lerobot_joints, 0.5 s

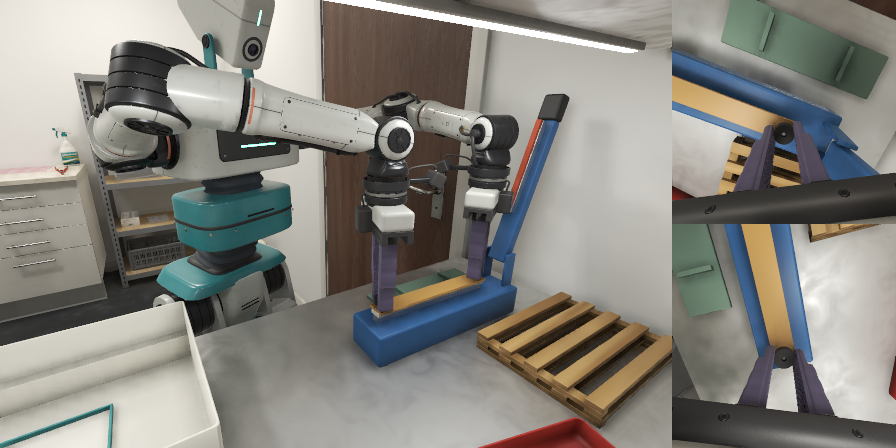R joints 106 16 -111 79 -72 77 12, 516 -71 104, 1 0 -100, 72 -70 1, 25. L joints 100 12 -111 51 -70 82 -139, 608 134 104, 0 0 -100, -10 99 0, 25. Torso joints 374. Base. Camera 759 -511 398, -58 75 -31, 79 61 -1
{"right_j1.pos": 105.8, "right_j2.pos": 16.3, "right_j3.pos": -111.3, "right_j4.pos": 79.4, "right_j5.pos": -71.9, "right_j6.pos": 76.8, "right_j7.pos": 12.5, "right_grip.pos": 20, "left_j1.pos": 100.2, "left_j2.pos": 12.4, "left_j3.pos": -110.7, "left_j4.pos": 50.6, "left_j5.pos": -70.5, "left_j6.pos": 82.4, "left_j7.pos": -139.2, "left_grip.pos": 20, "t1.pos": 374.1, "forward.pos": 0.0, "left.pos": 0.0, "turn_left.pos": 0.0}

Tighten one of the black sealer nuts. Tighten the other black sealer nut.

{"right_j1.pos": 103.8, "right_j2.pos": 16.9, "right_j3.pos": -108.0, "right_j4.pos": 79.1, "right_j5.pos": -74.3, "right_j6.pos": 79.1, "right_j7.pos": -21.3, "right_grip.pos": 28, "left_j1.pos": 101.7, "left_j2.pos": 11.8, "left_j3.pos": -114.2, "left_j4.pos": 50.6, "left_j5.pos": -67.1, "left_j6.pos": 81.1, "left_j7.pos": -105.3, "left_grip.pos": 28, "t1.pos": 374.1, "forward.pos": -0.1, "left.pos": 0.0, "turn_left.pos": 0.0}
